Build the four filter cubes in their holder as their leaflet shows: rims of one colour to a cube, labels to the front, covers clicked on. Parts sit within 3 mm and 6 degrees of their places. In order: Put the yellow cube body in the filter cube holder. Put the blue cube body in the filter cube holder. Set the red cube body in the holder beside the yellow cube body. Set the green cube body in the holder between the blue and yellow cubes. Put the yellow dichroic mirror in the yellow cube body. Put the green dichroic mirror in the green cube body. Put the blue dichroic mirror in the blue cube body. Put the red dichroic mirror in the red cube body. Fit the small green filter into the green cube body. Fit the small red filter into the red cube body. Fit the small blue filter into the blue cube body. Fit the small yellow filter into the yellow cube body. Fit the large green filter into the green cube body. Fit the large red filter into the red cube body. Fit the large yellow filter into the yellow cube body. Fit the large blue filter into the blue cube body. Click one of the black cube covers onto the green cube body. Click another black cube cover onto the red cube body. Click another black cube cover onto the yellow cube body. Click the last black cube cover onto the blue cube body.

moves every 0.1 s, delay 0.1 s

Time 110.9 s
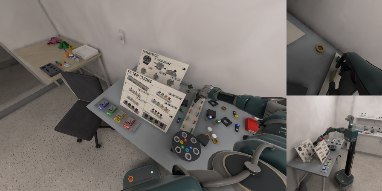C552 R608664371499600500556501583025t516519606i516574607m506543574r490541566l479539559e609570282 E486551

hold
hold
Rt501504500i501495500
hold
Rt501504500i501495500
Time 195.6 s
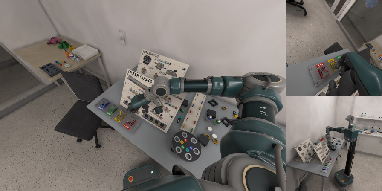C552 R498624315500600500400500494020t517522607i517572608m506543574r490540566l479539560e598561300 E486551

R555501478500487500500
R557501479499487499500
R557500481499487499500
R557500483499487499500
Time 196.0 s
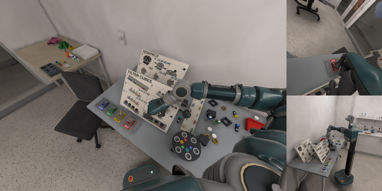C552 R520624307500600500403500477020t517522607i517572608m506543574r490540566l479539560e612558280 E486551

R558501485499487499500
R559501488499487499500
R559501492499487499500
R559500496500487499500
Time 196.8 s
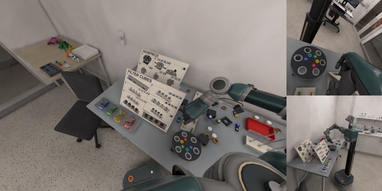C551 R565624306499600500417499444020t517522607i517572608m506543574r490540566l479539560e621553256 E486551

R548510529499487498500e496503522
R543520530500487498500
R536533526500487499500
R528545520500487499500
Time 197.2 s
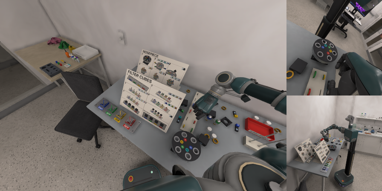C552 R583631317499600500428499431020t517522607i517572608m506543574r490540566l479539560e618555265 E486551

R520552513500487499500
R512554508500488499500e486514534
R507548503500489499500e486513529
R503539501501491499500
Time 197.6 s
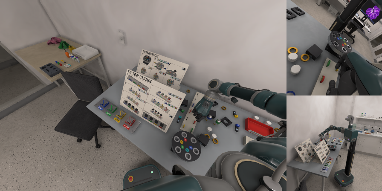C552 R589652322499600499440499420020t517522607i517572608m506543574r490540566l479539560e613561278 E486551

R501526499501494499500
R500512499
hold
hold
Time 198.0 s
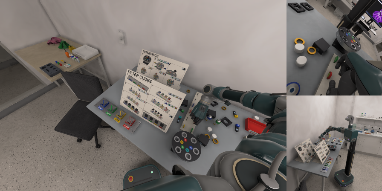C552 R589659322500600500445500417020t517522607i517572608m506543574r490540566l479539560e611563281 E486551

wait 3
R498501497
R496503496
R496506495
R497509496
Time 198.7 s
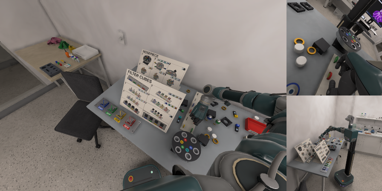C552 R589660321500600500445500417020t517522607i517572608m506543574r490540566l479539560e611563282 E486551

R498513497500501500500
R499514498
R499512499
R499508499
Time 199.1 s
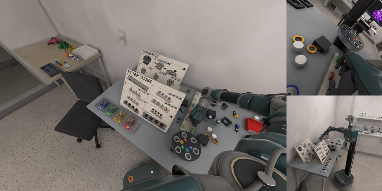C552 R588665321500600500444500417020t517522607i517572608m506543574r490540566l479539560e610566283 E486551

R499504498
hold
hold
hold
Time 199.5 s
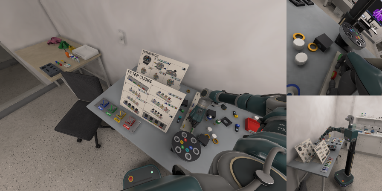C552 R588667320500600500444500417020t517522607i517572608m506543574r490540566l479539560e609566284 E486551

hold
Rt501505500i501495500
hold
Rt500504500i500495500
R499500499i501495500
Rt500501500i501495500
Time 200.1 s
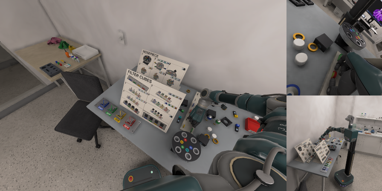C552 R588667321500600500444500417012t517527607i517565608m506543574r490540566l479539560e609566284 E486551

Rt500502500i501495500
Rt500503500i500495500
Rt500501499i500498499
Rt500504498i500496497m500500498r500501498l500500498
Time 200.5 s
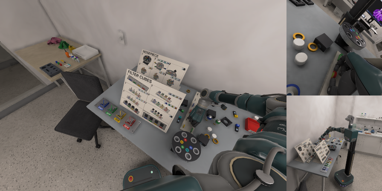C552 R588667321500600500444500417010t517528607i518562609m506543574r490540566l479539560e609566284 E486551

Rt501506497i501494496m500500497r500500497
Rm500500497r500500497l501500497
Rt500505497m500500497r500500497
Rm500500497r500500497l501501498
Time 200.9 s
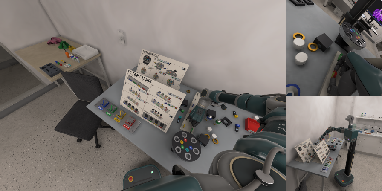C552 R588667321500600500444500417010t518528607i518563608m506543571r490540563l479539557e609566284 E486551

Rm500500497r500500497l500500498
hold
R499497499m500500497r500501497l500500498
R499490499
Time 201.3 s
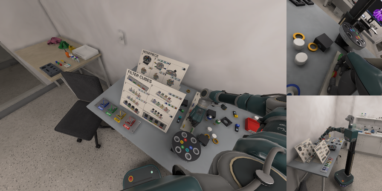C552 R588667320500600500444500417010t518529607i518563608m506543567r490540559l479540554e609566284 E486551

R499480499m500500497r500501497l500501498
R499466498500504500500
R497455497500509500500
R492447493500514500500m500501499r500501499l500501499
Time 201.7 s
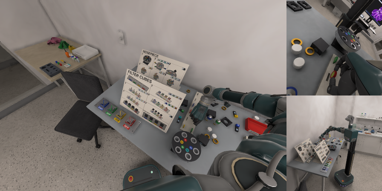C552 R588655320500600500439500420010t518529607i518563608m506543564r490541557l478540552e613561278 E486551

R486445489500516500500
R476451481500517500500
R466461475500517500500m500501499r499501499l500501499
R457475469500517500500
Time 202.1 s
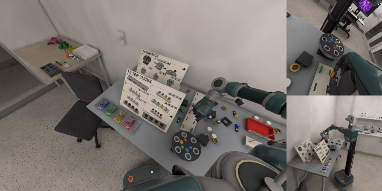C551 R579635314500600500423501436011t518529607i518563608m506545563r490542556l478542551e619555264 E486551

R452487466500517500500e507494472
R448496468500517501500e505497478
R445499473500517501500e503500488
R442500481500518501500
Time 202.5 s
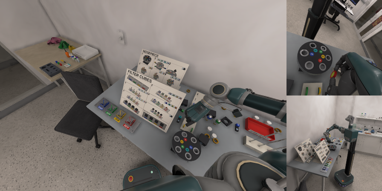C551 R560631302501600500410501456011t518529607i518563608m506545562r490543556l478542551e621553255 E486551

R440500487500518501500
R439501493500517501500
R438501499501517501500
R438501506501517501500
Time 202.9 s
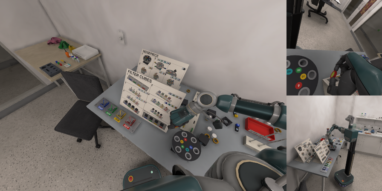C551 R536631299501600500402501478011t518529607i518563608m506545562r490543556l478542551e619555263 E486551

R438501510501517501500e483511549
R438500513501517501500e477511553
R438500516501518501500
R439500518501518501500t498504497r500501500
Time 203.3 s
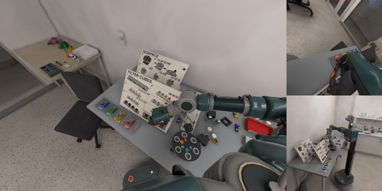C551 R513632304501600499400501502011t518529607i518563608m506545562r490543556l478542551e611560283 E486551

R440500520501517501500
R441501522501517501500
R442506523501518500500
R446516522501518500500
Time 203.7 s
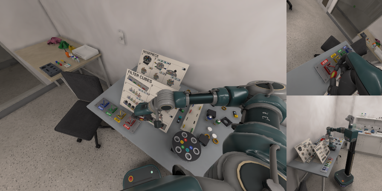C552 R491633312500600499403501525011t516529607i518564608m506545562r490543556l478542551e594568303 E486551

R451527520501517500500
R463539515501517501500
R474546510502516500500e471538505
R487545504502513500500e481533498
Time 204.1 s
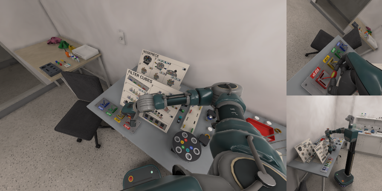C552 R476646319500600499412501547011t516529607i518564608m506545562r490543556l478542551e578582310 E486551

R493536501501510500500
R498522500501506500500
hold
R499502499
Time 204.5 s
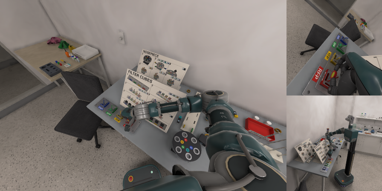C552 R474655320500600500417500555011t516529607i518564608m506545562r490543556l478542551e575589309 E486551

hold
hold
hold
R499504498498502501500
R498508497497504502500
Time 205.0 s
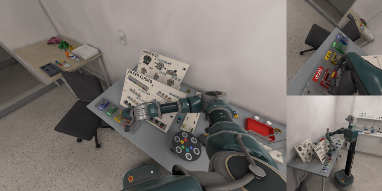C552 R474656320500600499417500556011t516529607i518564608m506545562r490543556l478542551e575589309 E486551

R499510497497504501500
R499510497
R499508498
R499506498
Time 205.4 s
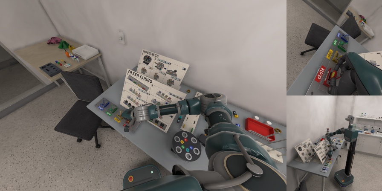C552 R474660319499600497419501559011t516529607i518564608m506545562r490543556l478542551e575592308 E486551

R499503499
R500502499
R500502499
R500502499
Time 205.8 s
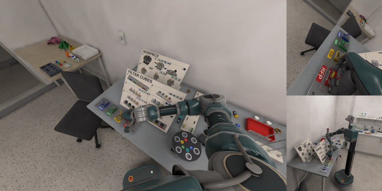C552 R474661319499600497419501558011t516529607i518564608m506545562r490543556l478542551e575592307 E486551

hold
hold
R499500499
hold
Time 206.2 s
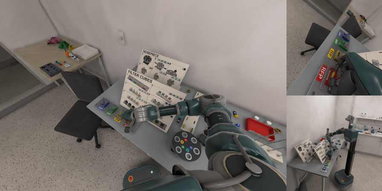C552 R474661319499600497419501558011t516529607i518564608m506545562r490543556l478542551e574593307 E486551

hold
R499502499
R499503499
R500504499
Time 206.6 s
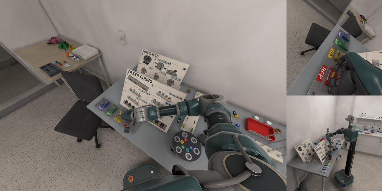C552 R474662319499600497419501559011t516529607i518564608m506545562r490543556l478542551e574593307 E486551

R500504499
hold
hold
hold
